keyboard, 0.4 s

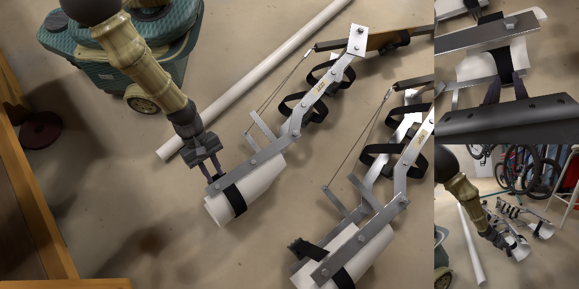R -89 755 269, 30 81 -50, -82 -6 -57, 26. Camera 871, -10 89 44, 99 11 0

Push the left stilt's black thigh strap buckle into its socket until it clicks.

> a8 f20 w6
